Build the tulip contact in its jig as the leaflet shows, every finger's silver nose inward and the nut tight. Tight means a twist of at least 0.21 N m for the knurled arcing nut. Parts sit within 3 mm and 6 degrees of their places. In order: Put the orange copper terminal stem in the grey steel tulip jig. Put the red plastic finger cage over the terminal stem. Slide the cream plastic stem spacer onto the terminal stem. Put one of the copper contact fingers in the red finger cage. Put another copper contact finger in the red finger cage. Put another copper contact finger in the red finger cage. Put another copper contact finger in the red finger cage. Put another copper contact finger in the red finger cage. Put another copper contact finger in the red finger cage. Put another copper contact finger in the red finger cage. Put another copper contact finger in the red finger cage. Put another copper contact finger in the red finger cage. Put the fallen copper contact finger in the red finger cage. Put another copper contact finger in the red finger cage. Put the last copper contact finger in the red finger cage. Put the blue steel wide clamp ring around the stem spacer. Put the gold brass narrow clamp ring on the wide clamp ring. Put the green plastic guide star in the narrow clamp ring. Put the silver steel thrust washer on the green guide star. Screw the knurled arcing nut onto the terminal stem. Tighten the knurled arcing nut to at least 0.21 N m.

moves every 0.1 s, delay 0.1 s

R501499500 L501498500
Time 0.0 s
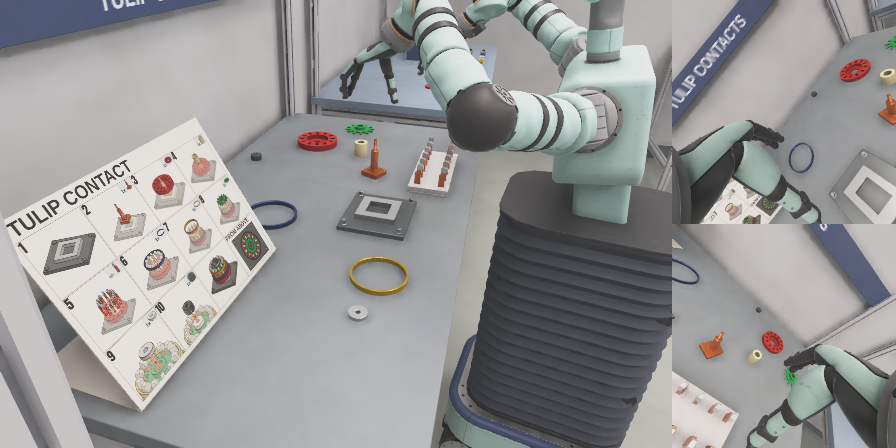C531 R568578570500600500411500545081t513490603i518589604m503589605e629536623 L517569488500600500589500455081t513510603i518411604m503411605e549553410

hold
R502501498498500499500
R504503493494500498500 L502499500
R505505489490500497500e500504502
R506508485486501495500e499506502
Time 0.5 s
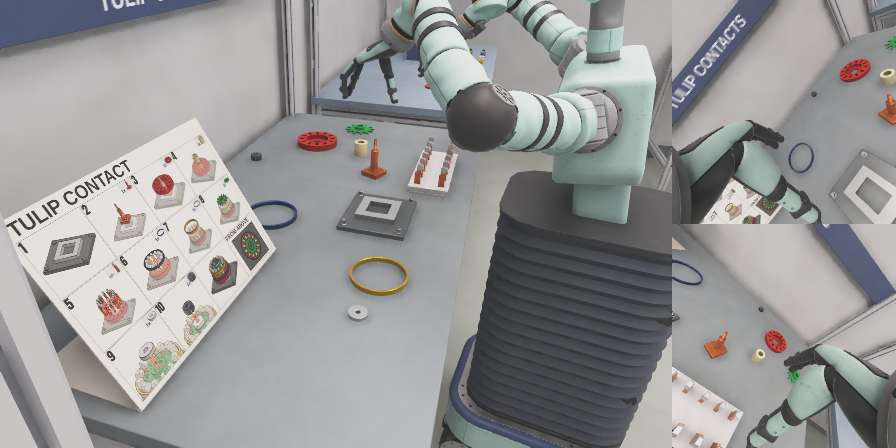C531 R568579568502600494411505545081t513490603i518589604m503589605e628537624 L517569488500600500589500455081t513510603i518411604m503411605e549553409

R507509480482502493500e497510503
R509509474478503492500e498510504
R511507470474504490500e497513504
R513503466470506487500e498515506
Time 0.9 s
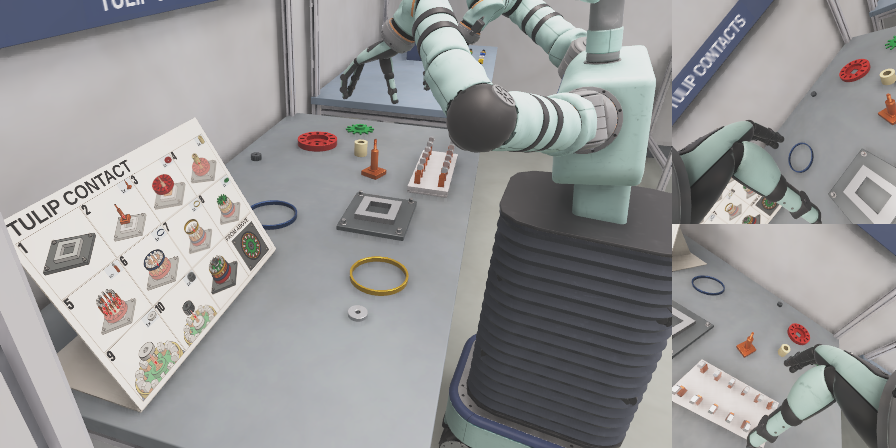C531 R571583557512593465414527543081t513490603i518589604m503590605e627541625 L517569488500600500589500455081t513510603i518411604m503411605e549553409

R514498462465509484500e497519506
R514491461461512481500e498521507
R512481461457515477500e500521507
R507472464455518472500e500522507
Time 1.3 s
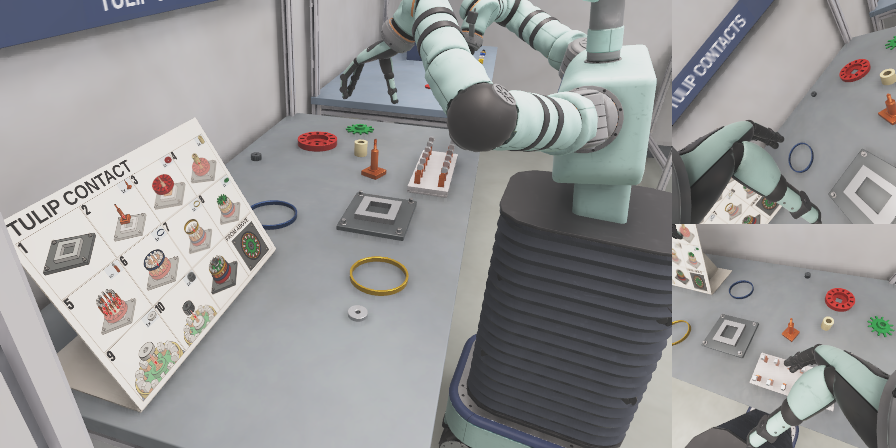C531 R577580538522556420432568529081t513490603i518589604m503590605e626549628 L517569488500600500589500455081t513510603i518411604m503411605e549553409

R500463471453521468500e500526507
R491456481451524463500e502527507
R482453492449526458500e503529507
R472453506449526453500e503530506
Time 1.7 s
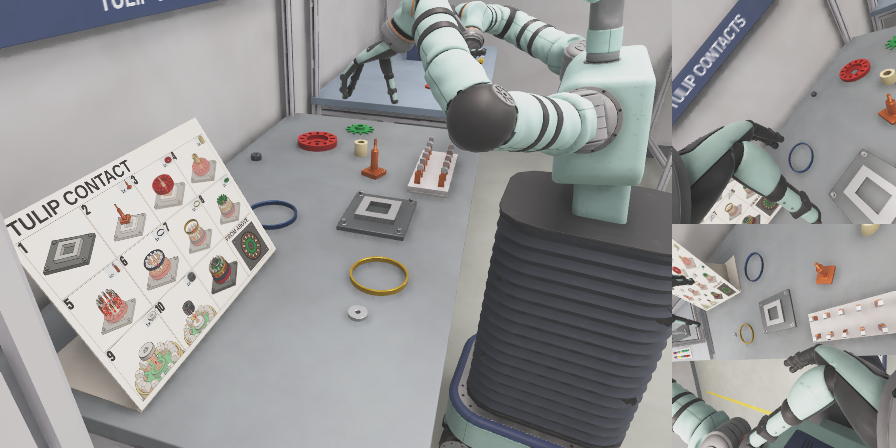C531 R574561526499481402479596482081t513490603i518589604m503590605e627559630 L517569488500600500589500455081t513510603i518411604m503411605e549553409

R464459519448526448500e504529505
R458468530447525444500e504529504
R455482538447523442500
R456499544447521440500
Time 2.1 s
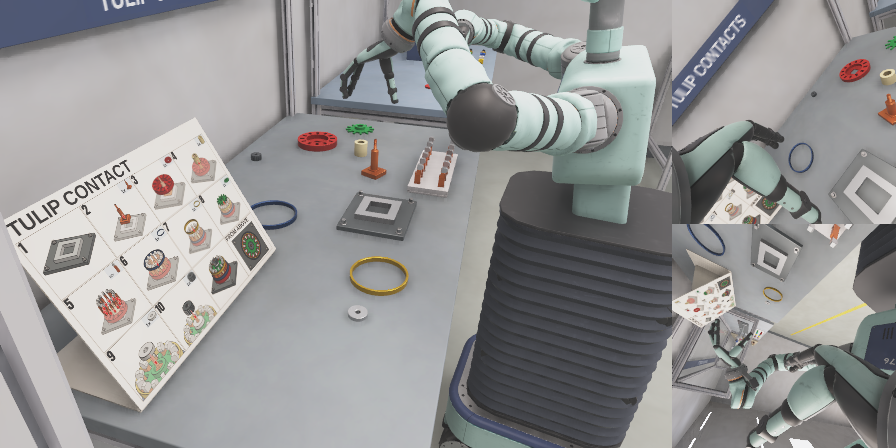C531 R555544537432447449523550416081t513490603i518589604m503590605e628569632 L517569488500600500589500455081t513510603i518411604m503411605e549553409

R460517547446519438500
R466532547446520439500e504529500
R474542545451522443500e502528498
R482545540459523449500e499524496
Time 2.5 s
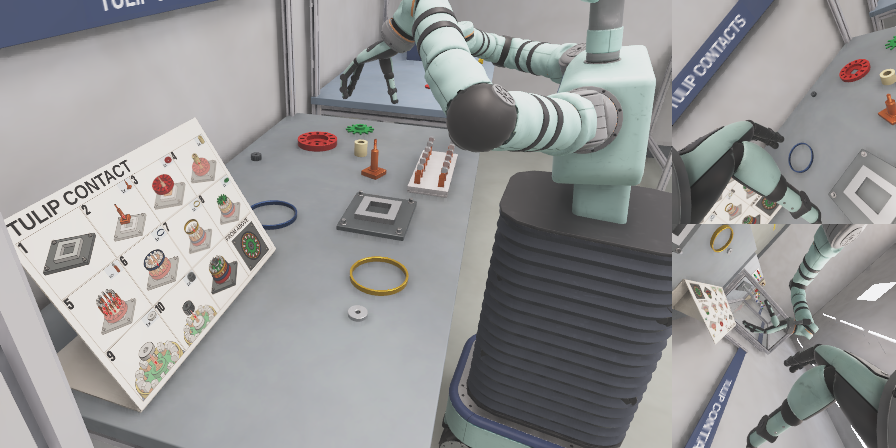C531 R537556560401511499497457410081t513490603i518589604m503590605e630580632 L517569488500600500589500455081t513510603i518411604m503411605e549553409

R490543535468524457500e496519495
R498540530474524462500e495516495
R505539526478523465500e494514495
R511536522482522468500e495512495
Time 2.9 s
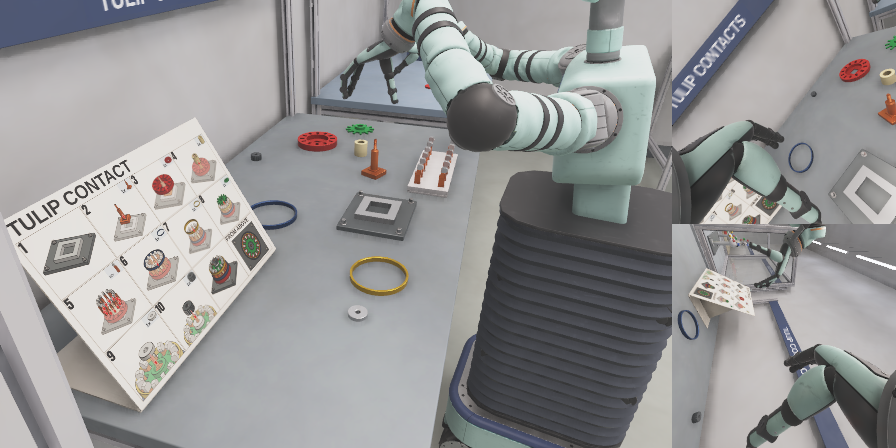C531 R534577575429570509437442448081t513490603i518589604m503590605e629588630 L517569488500600500589500455081t513510603i518411604m503411605e549553409

R516532519485520471500e495512494
R518527516488518474500e496511495
R519524514491516477500e495510495
R519520512493513480500e496509495
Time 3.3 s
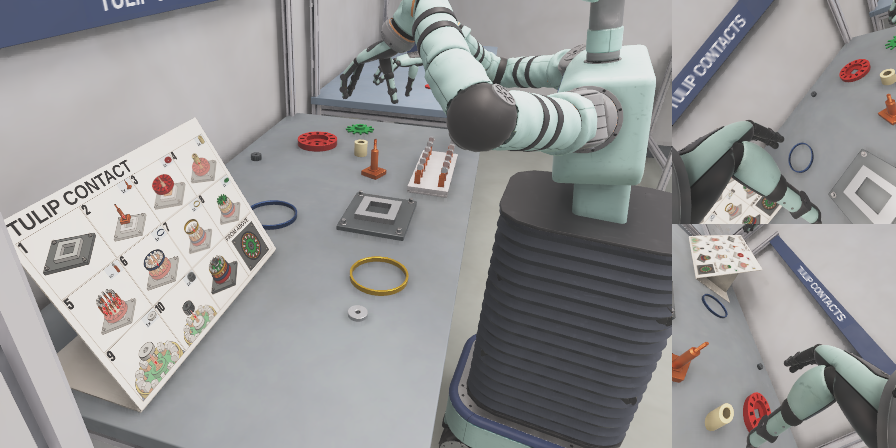C531 R542593582466594505407468482081t513490603i518589604m503590605e628593628 L517569488500600500589500455081t513510603i518411604m503411605e549553409

R518516510495511482500e496508496
R516512509497510485500e496505496
R514509507498508488500e497505496
R512506505499506491500e497504497
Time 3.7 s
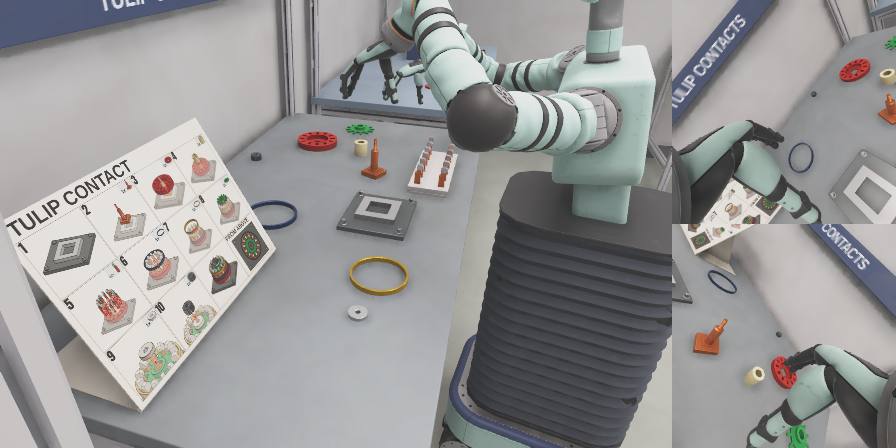C531 R550600587491600501400491499081t513490603i518589604m503590605e627596627 L517569488500600500589500455081t513510603i518411604m503411605e549553409

R509504504500504493500e498503498
R506502503500502496500e498502498
R503500502500501498500e499502498
hold
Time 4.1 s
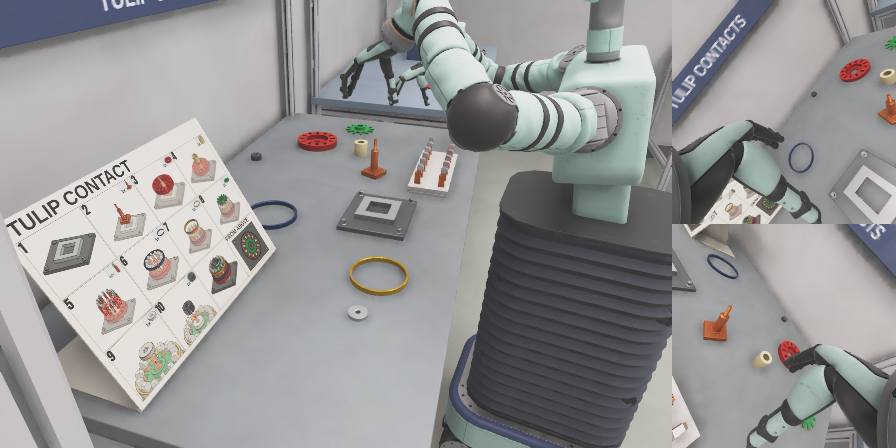C531 R553603588500600500400500505081t513490603i518589604m503590605e627597626 L517569488500600500589500455081t513510603i518411604m503411605e549553409

hold
hold
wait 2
R502497500
hold
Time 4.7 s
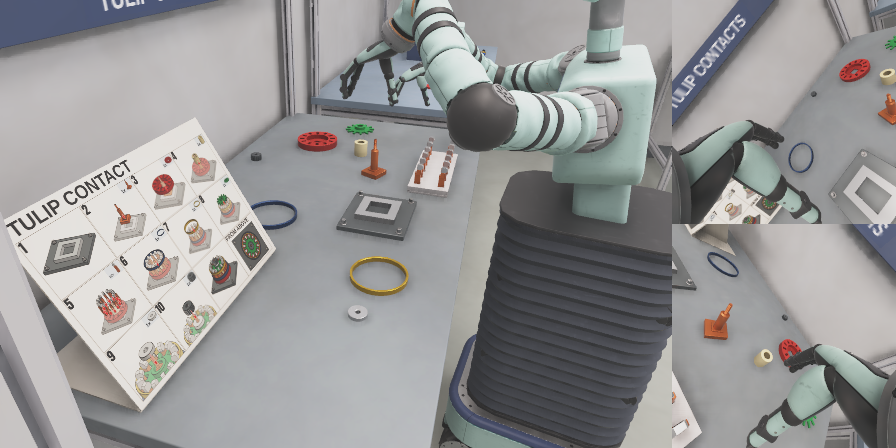C531 R553602588500600500400500505081t513490603i518589604m503590605e627597626 L517569488500600500589500455081t513510603i518411604m503411605e549553409

hold
hold
B501502502
B506511508
B514524517
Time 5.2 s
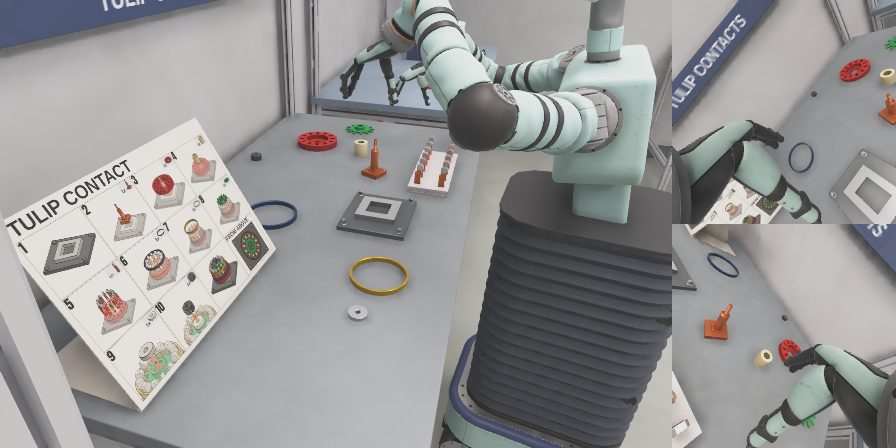C531 R553602588500600500400500504081t513490603i518589604m503590605e623597625 L517568487500600500590500456081t513510603i518411604m503411605e548553407

B520536525
R494499493 B523544530
B525547532
B524544530
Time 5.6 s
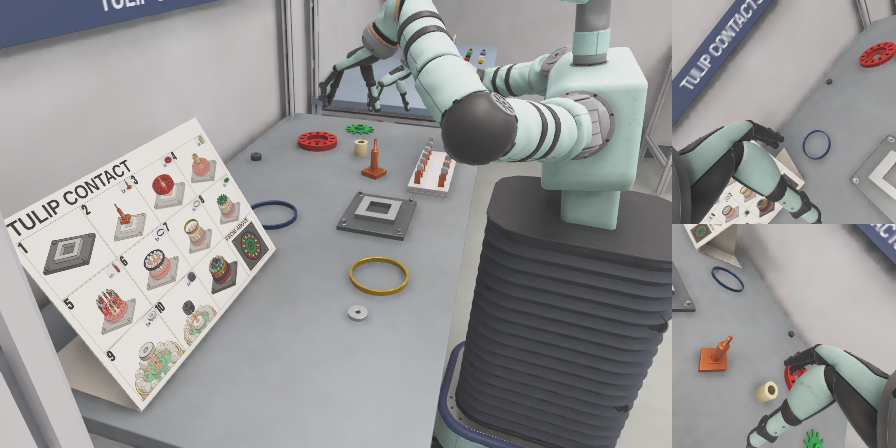C531 R529602568500600500400500496081t513490603i518589604m503590605e596597609 L501569465501600500593499463081t513510603i518411604m503411605e540553386

B519535524
B512523516
B505509507
hold
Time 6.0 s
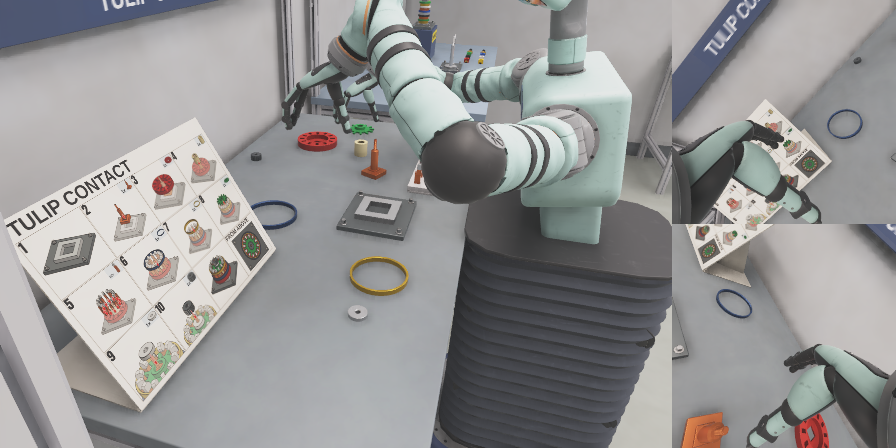C531 R513602550501600501401501490081t513490603i518589604m503590605e581597600 L492569446501600501595500469081t513510603i518411604m503411605e536553374

hold
hold
hold
hold
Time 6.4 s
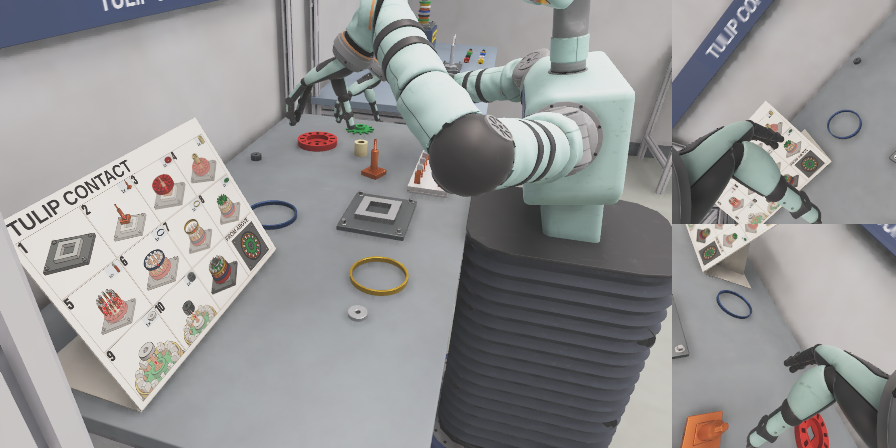C531 R514602552500600500401500490081t513490603i518589604m503590605e581597600 L493569448500600500595500469081t513510603i518411604m503411605e536553374

hold
hold
hold
Rm500498500
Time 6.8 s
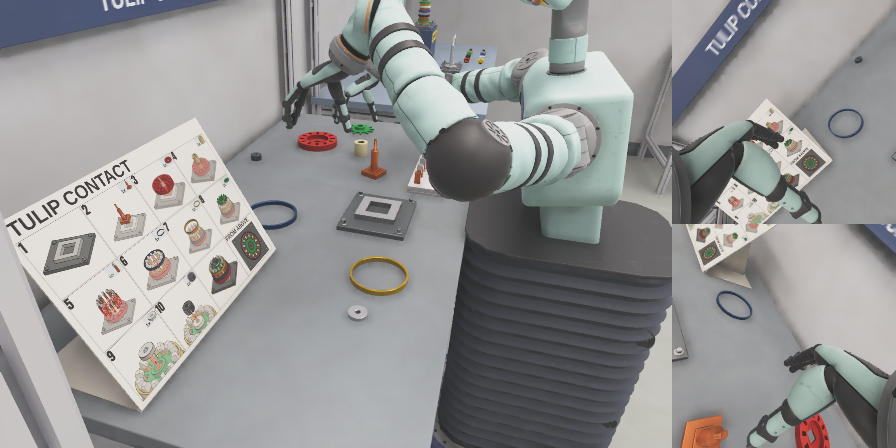C531 R514602551500600500401500490081t513490603i518589604m503590605e581596600 L493569447500600500595500469081t513510603i518411604m503411605e536553374

Ri498500500m500484499
Ri497500500m500463488
Ri496500500m501452468
Ri497500500m502463463
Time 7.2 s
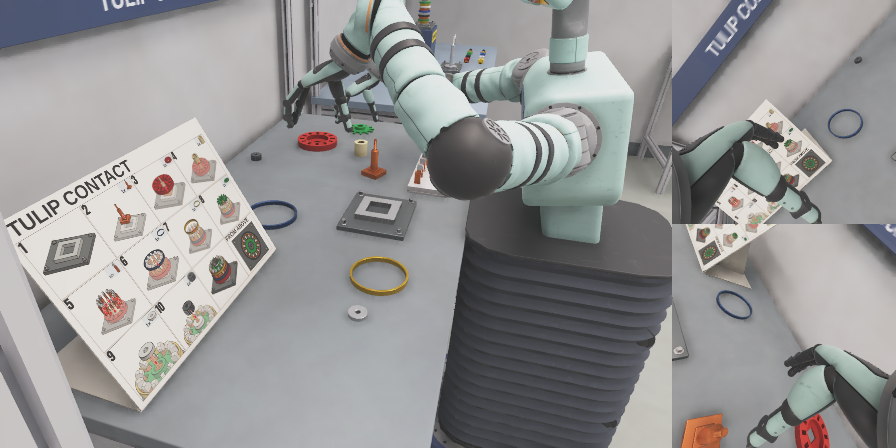C531 R514602552500600500401500490075t513490603i516589604m503564600e581597600 L492569447500600500595500469081t513510603i518411604m503411605e536553374

Ri498500500m502482471
Rm501495487
Rm500498494
Rm500500496 L501499500
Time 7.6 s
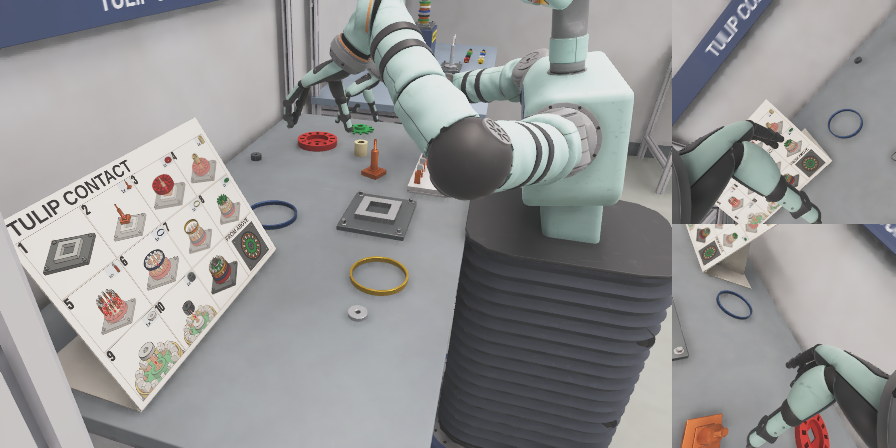C531 R514602552500600500401500490061t513489603i513589604m505537566e581597600 L493569447500600500595500469081t513510603i518411604m503411605e536553374

Re501493504
Re504481510
Re506474512
Re506474511
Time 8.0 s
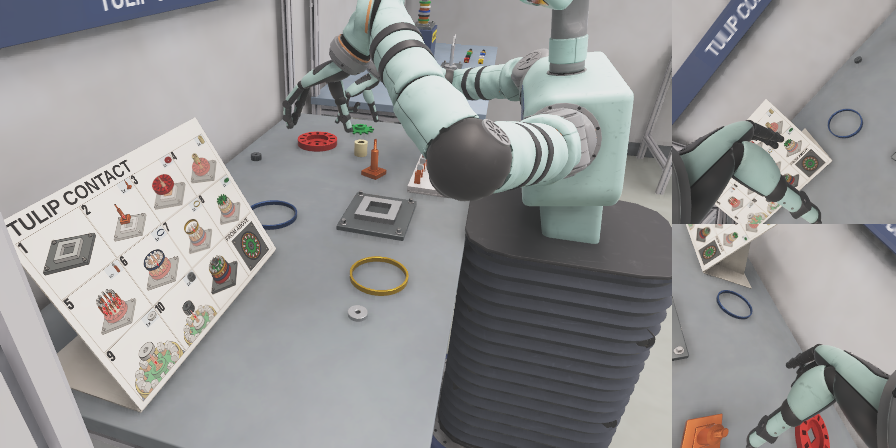C531 R514602552500600501401500490061t513489603i513589604m505537563e583589604 L492569447500600500595500469081t513510603i518411604m503411605e536553374

hold
hold
hold
hold
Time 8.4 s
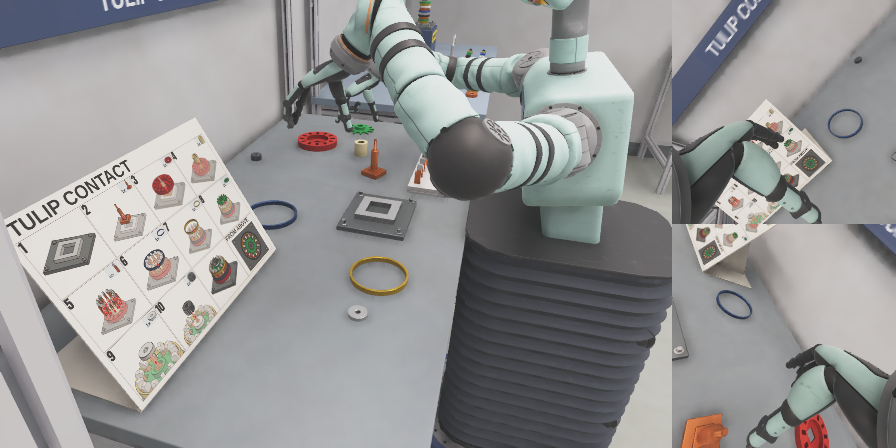C531 R514602552500600500401500490061t513489603i513589604m505537563e583586605 L493569447500600500595500469081t513510603i518411604m503411605e536553374

hold
R509497499499492500500t500503501i500497501
R517496498497482499500t500509501i500492501
R521494498495471499500t500511501i500489501
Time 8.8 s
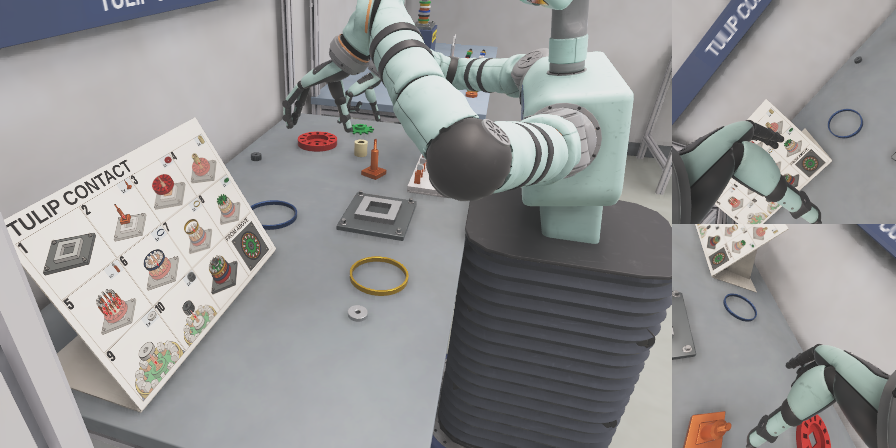C531 R517602551501600498403500477057t513492604i513586605m505537563e587587607 L492569447500600500595500469081t513510603i518411604m503411605e536553374

R521494498494462498500t500512500i500488500
R519502498494459496500t500511500i500488500
R515510498495460496500t500511500i500494500e498518493
R509517498496470497500t500507500i500494500
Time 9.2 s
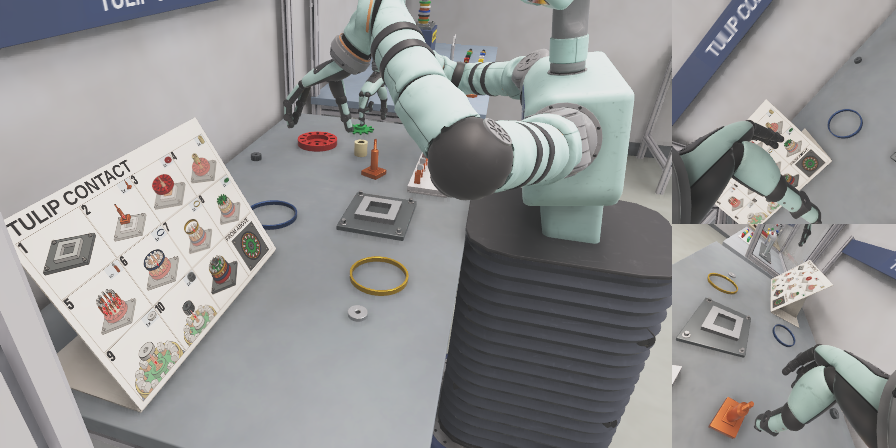C531 R525603550508599493432500427035t513506605i513571605m505537563e590593607 L493569447500600500595500469081t513510603i518411604m503411605e536553374

R504520499498483497500t500505500i500495500
R502513500499492498500t501515498i501484498m500500498
R502504500500497500500t500501500i500497500m500500499
Ri500502500
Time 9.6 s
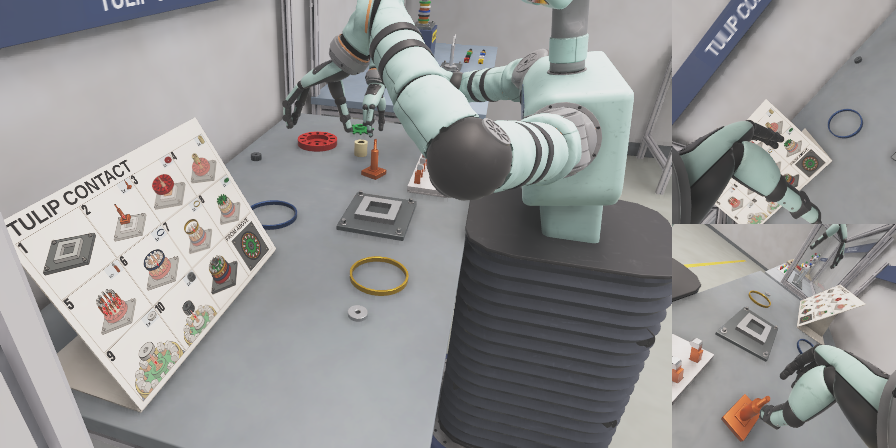C531 R526609550511599492445499416019t513517604i514561604m505537562e590597605 L493569447500600500595500469081t513510603i518411604m503411605e536553374

Ri499507501m500500501
hold
hold
R501510500t500504500i500497500
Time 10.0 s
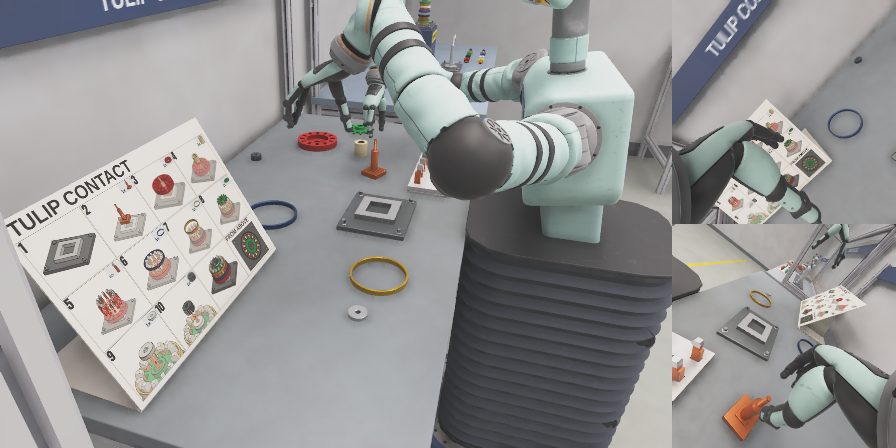C531 R526609549511599492445500416028t513511604i513567605m505537562e590597605 L493569447500600500595500469081t513510603i518411604m503411605e536553374

R501522501t500506500i500495500
R501529501i500495500
R501531501t500504500i500496500e506523492
R501525501t501515497i501486497m500500498e505520492
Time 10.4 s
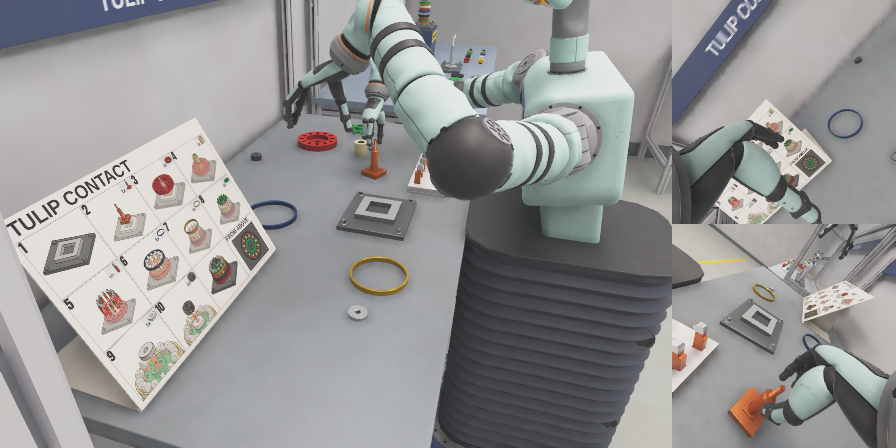C531 R526621550511599492445500416021t513517605i513563605m505537562e593605603 L493569447500600500595500469081t513510603i518411604m503411605e536553374

R501516500500500500500t500503499i500496499m500499500
R501507500t500498500i500502500
Rt499493501m500500501
hold
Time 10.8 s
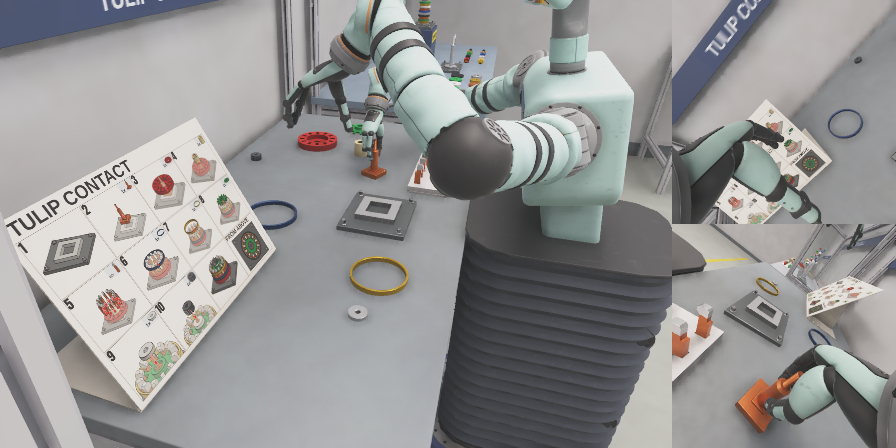C531 R526626550512599492445500416017t513519604i513560605m505536562e594609602 L493569447500600500595500469081t513510603i518411604m503411605e536553374

hold
Rt500503500i500498500
Rt500506500i500496500
R501499500t500505500
Rt500504500i500497500
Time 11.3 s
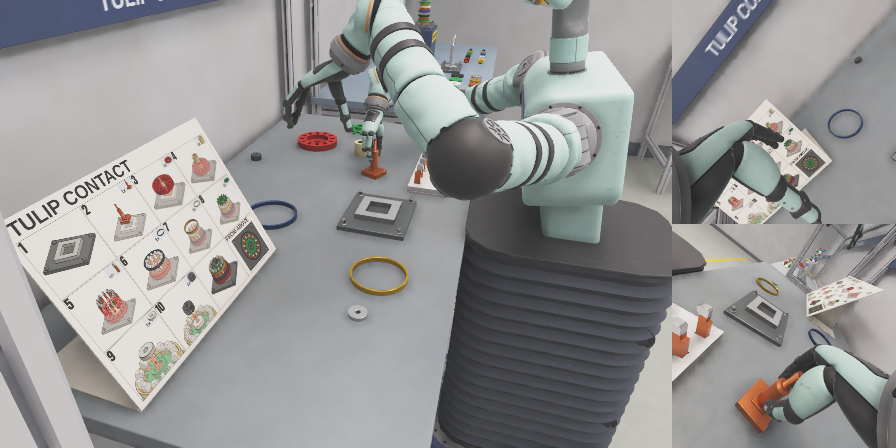C531 R526626550512599492445500416014t513521604i513559605m505537562e594609602 L493569447500600500595500469081t513510603i518411604m503411605e536553374

Rt500504500i500496500
hold
Rt500503500i500496500
Rt500498500i500496500
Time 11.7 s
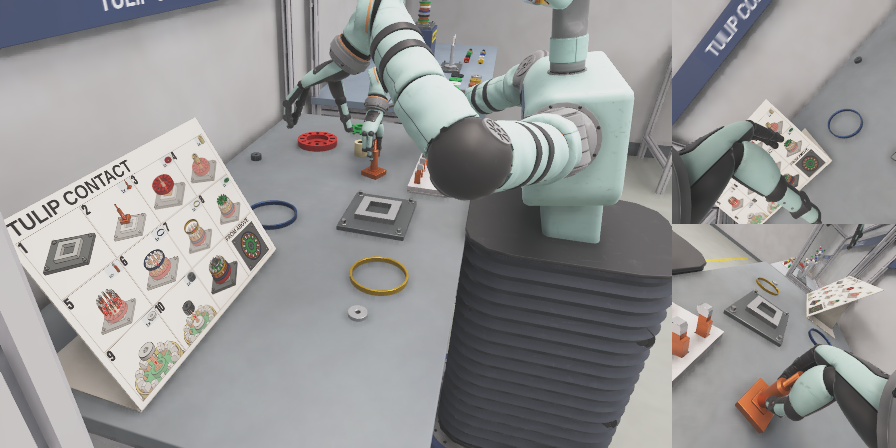C531 R526626550512599492445500416010t513524605i513555605m505537562e594609602 L493569447500600500595500469081t513510603i518411604m503411605e536553374

Rt500498500
R501498500500501500500t500501500i499500500
Rt501510498i501493498m500500499
R501499500t501518495i502486495m500500497
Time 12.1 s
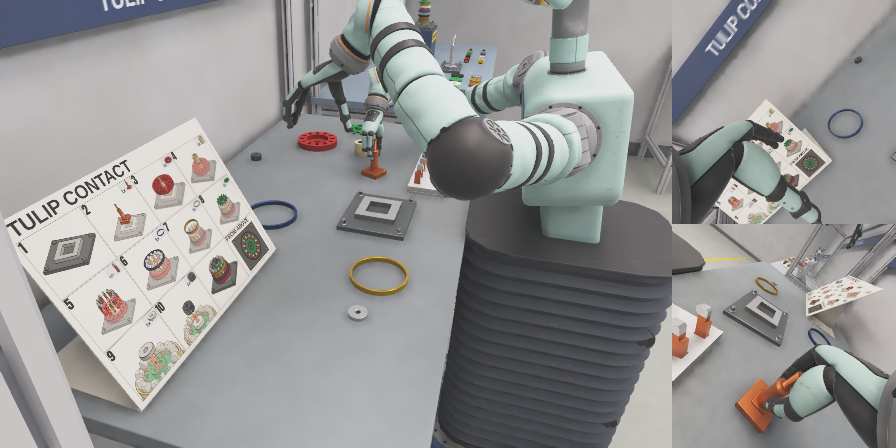C531 R526626550512599492445500417009t513524605i513553605m505537562e594608602 L493569447500600500595500469081t513510603i518411604m503411605e536553374

Rt502522492i503480492
Rm500500497
Rt502521492m500500497
hold
Rm500500497
R500499499
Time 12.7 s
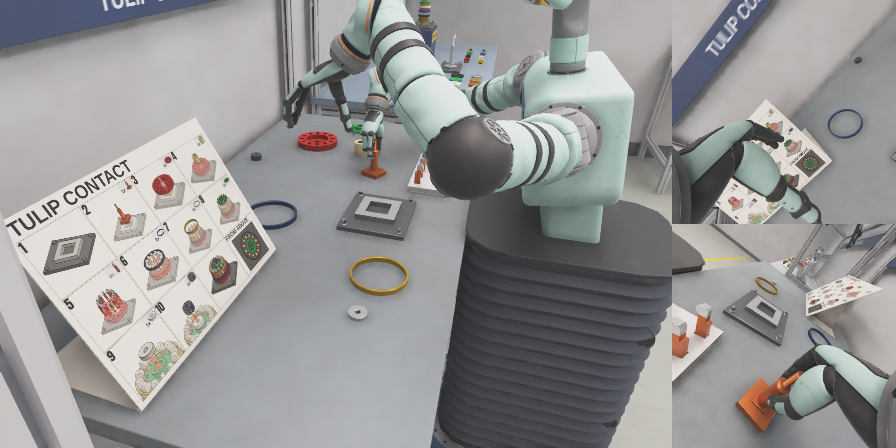C531 R526626550512599492445500417006t513526604i513552605m506537557e594609602 L493569447500600500595500469081t513510603i518411604m503411605e536553374

hold
Rm500500498
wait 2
R501490500m500501498
R502480498500498500500
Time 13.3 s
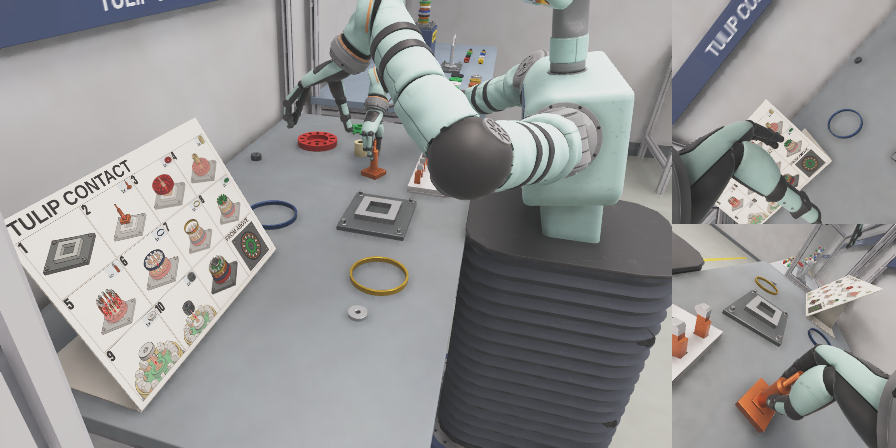C531 R526626550512599492445500417006t513526604i513552605m506537554e594608602 L493569447500600500595500469081t513510603i518411604m503411605e536553374

R508473488500491500500
R514469476500482500500
R514467461500473500500
R511467448500467500500e453482476
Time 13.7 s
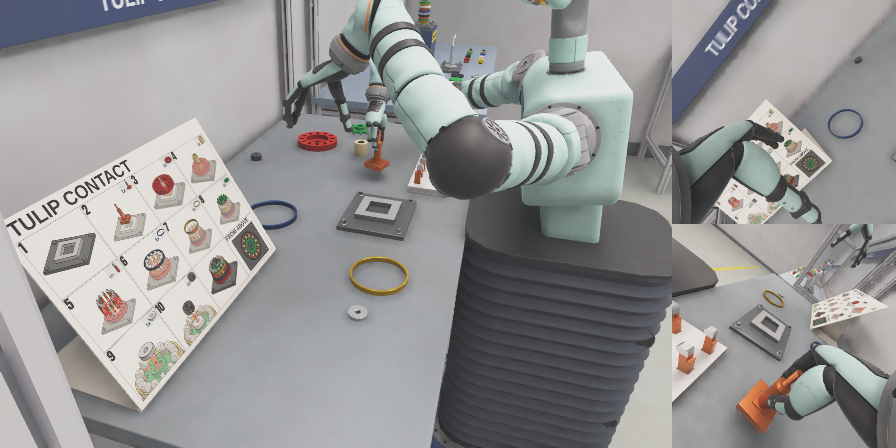C531 R530615543513599495462500408007t512526604i513552605m506538553e585600601 L493569448500600500595500469081t513510603i518411604m503411605e536553374

R504468442500468500500e446482465
R496470441499473500500
R488473442499481500500
R483477443500490500500
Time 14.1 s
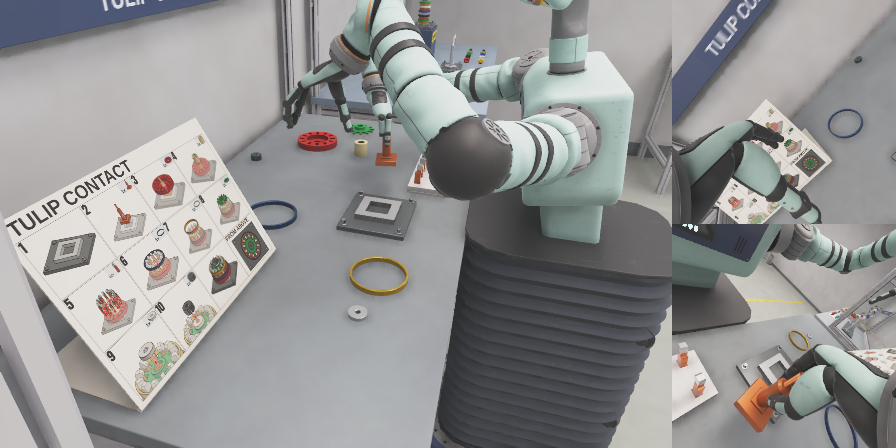C531 R529603518514599501505500400007t512526604i513552605m506538553e562590584 L492569447500600500595500469081t513510603i518411604m503411605e536553374

R484486446499504500500
R489499451499517501500e486507467
R499520467499521501500
R508536483499519501500
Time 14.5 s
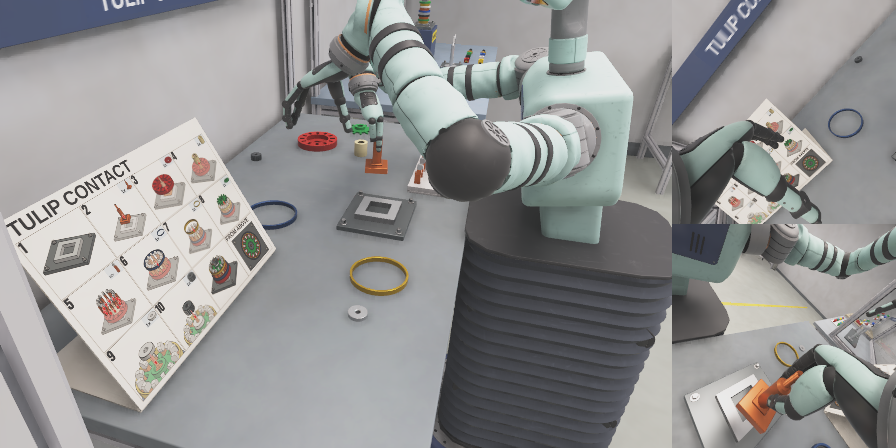C531 R522601495515599500495501400007t512526604i513552605m506538553e555591570 L492569447500600500595500469081t513510603i518411604m503411605e536553374

R509535494499512501500
R505526500
R502516501
R501507500499500501500
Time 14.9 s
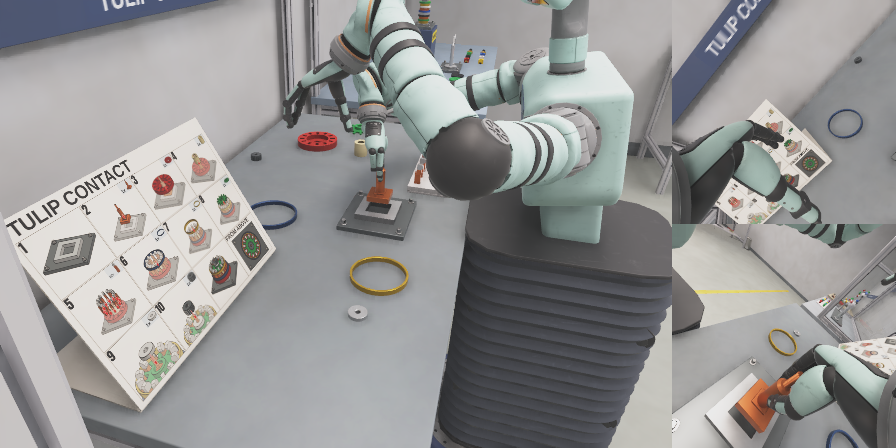C531 R525616492514599497481500402007t512526604i513552605m506538553e559602571 L493569447500600500595500469081t513510603i518411604m503411605e536553374

R501501500
hold
hold
Rt504520492
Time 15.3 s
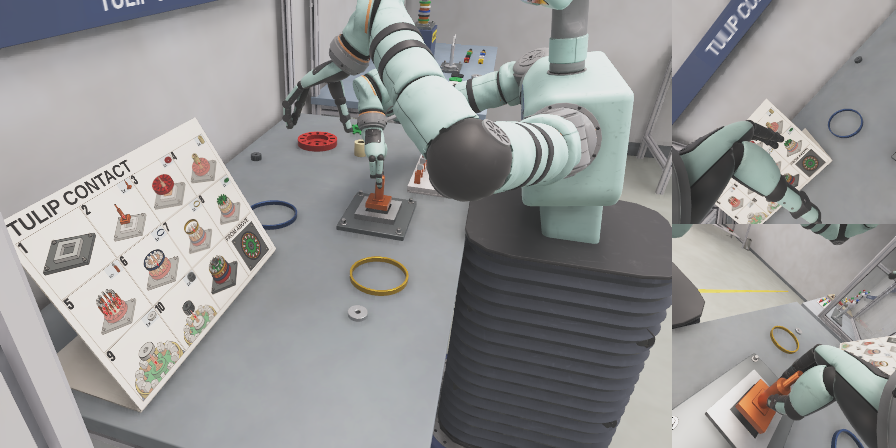C531 R524617492514599497481499402007t512526604i513552605m506538553e559603571 L492569447500600500595500469081t513510603i518411604m503411605e536553374

hold
R502498501
hold
R502497501
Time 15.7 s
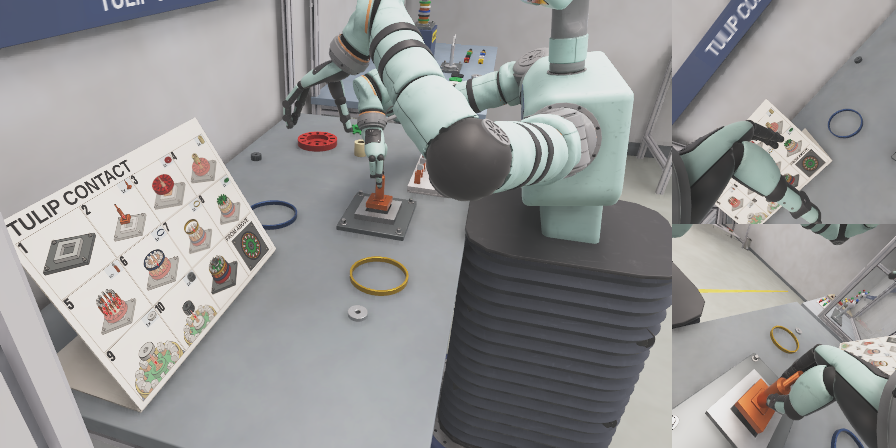C531 R525618492514599497481499402006t513526604i513552605m506538553e560603571 L492569447500600500595500469081t513510603i518411604m503411605e536553374

hold
hold
R501498501500498500500
R501499502499496501500
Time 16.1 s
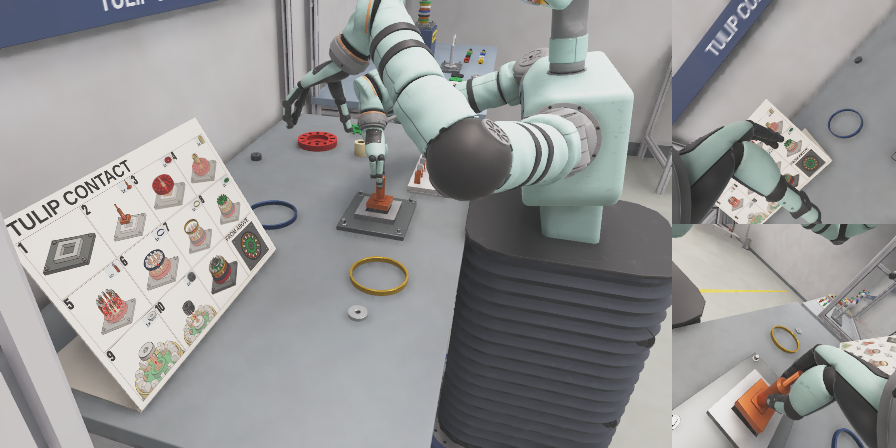C531 R525618492514599497482499402006t513526604i513552605m506538553e560603571 L492569447500600500595500469081t513510603i518411604m503411605e536553374

R501499502499497501500
R501499501
R501498501500499500500
hold
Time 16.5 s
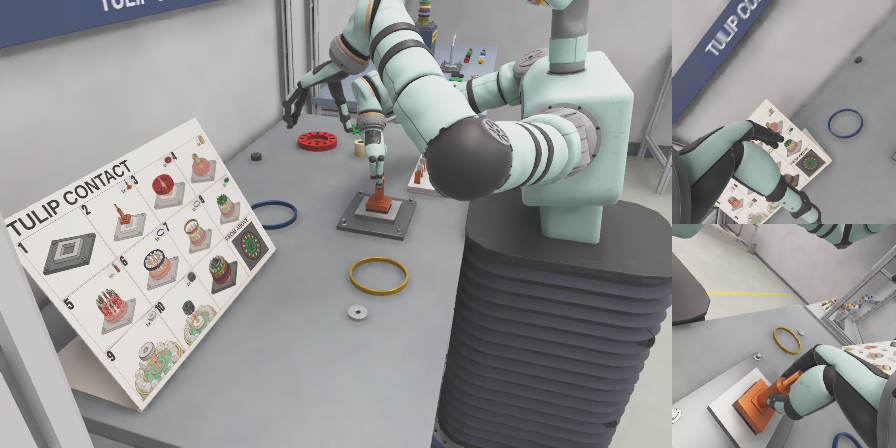C531 R524618493513599496485498401006t513526604i513552605m506538553e560604571 L492569447500600500595500469081t513510603i518411604m503411605e536553374

hold
hold
R502500500
R502502500
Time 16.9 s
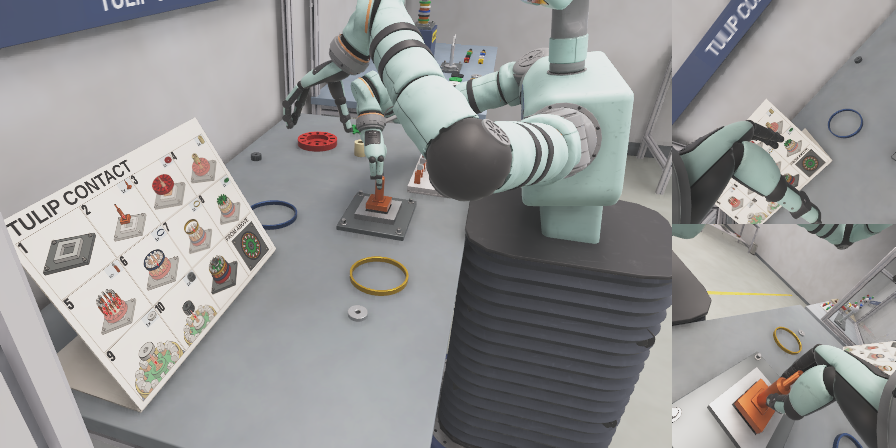C531 R524619493513599497486498401006t514526604i513552605m506538553e560604571 L492569447500600500595500469081t513510603i518411604m503411605e536553374

R501502501
R501502501
R501503501
R501503501t501520493
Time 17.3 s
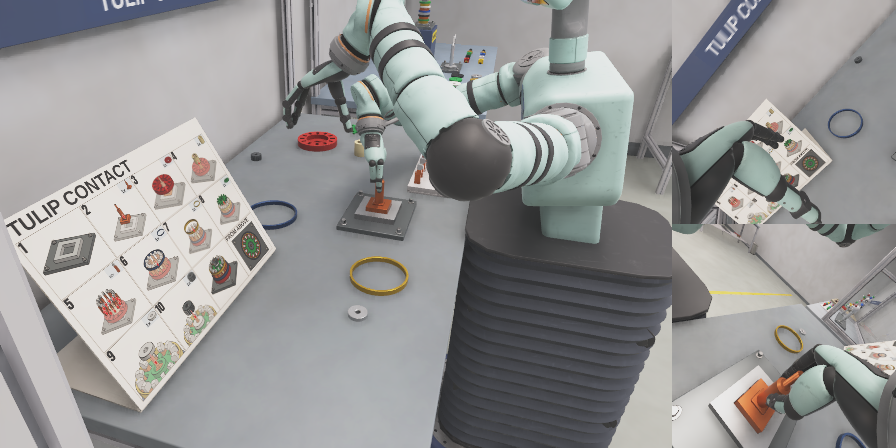C531 R524621493513599496486498401006t514526604i513552605m506538553e561605571 L492569447500600500595500469081t513510603i518411604m503411605e536553374

R502502500
R502502500
hold
hold
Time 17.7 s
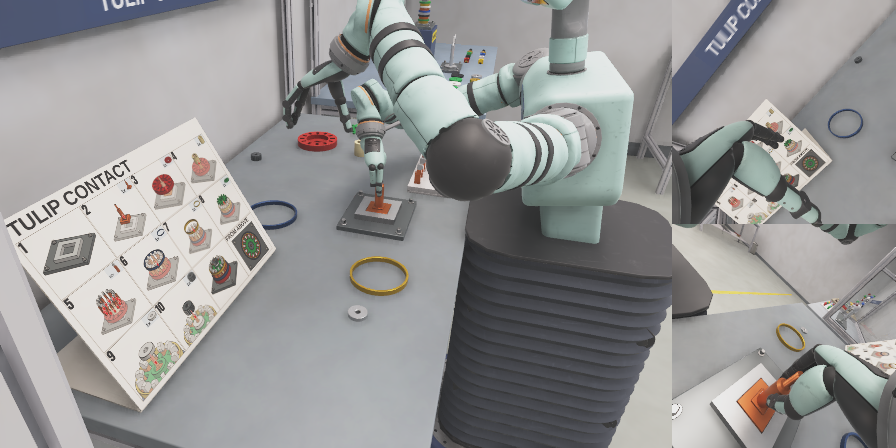C531 R524623493513599496486498401007t513526604i513552605m506538553e561607571 L493569447500600500595500469081t513510603i518411604m503411605e536553374

hold
R501500501t501511497i502490497
Rt500501500i500500501
R501499501t500499500i500501500
Rt500498500i500501500
Ri500502499
Rt500497500i500502500
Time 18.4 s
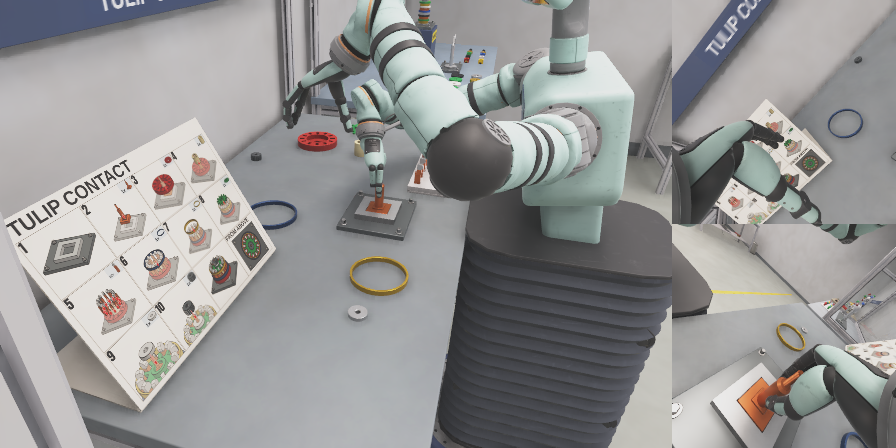C531 R524623493513599496486498401010t513524604i513555605m506538553e561607571 L492569447500600500595500469081t513510603i518411604m503411605e536553374

Rt500491500i500509500m500499503
Rt500490500i500510500m500500505
Rm500500505
Rm500500505
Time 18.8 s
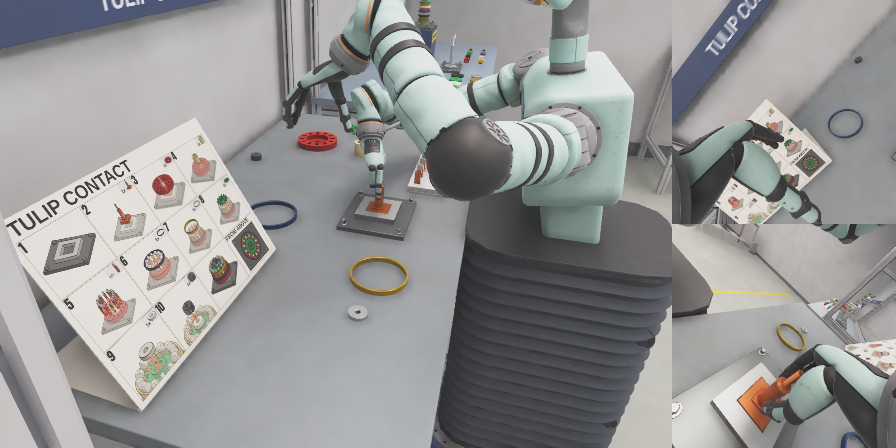C531 R524623493513599496486498401023t513515605i513564605m506537557e561607571 L493569447500600500595500469081t513510603i518411604m503411605e536553374

Rt500498500m500500504
Rm500499504
R502493500
R502485500e496494499
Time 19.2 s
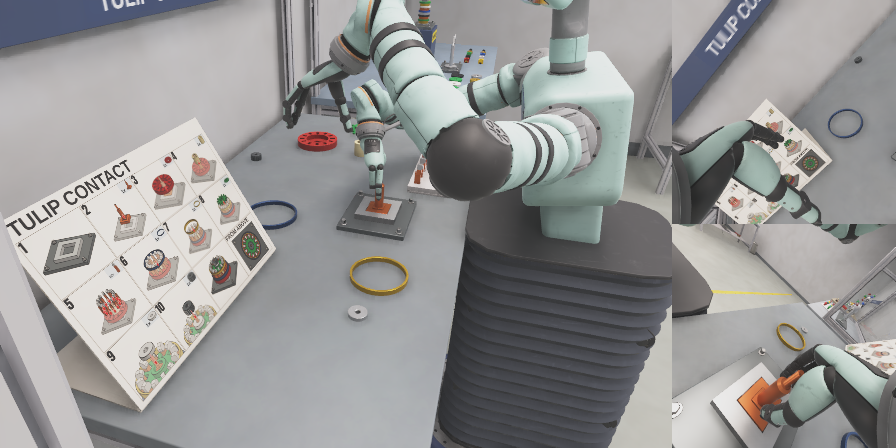C531 R524622493513599496486498401025t513513604i513566605m506537562e561606571 L492569447500600500595500469081t513510603i518411604m503411605e536553374

R501476501e493488499
R501467501
R501466501
R501472500
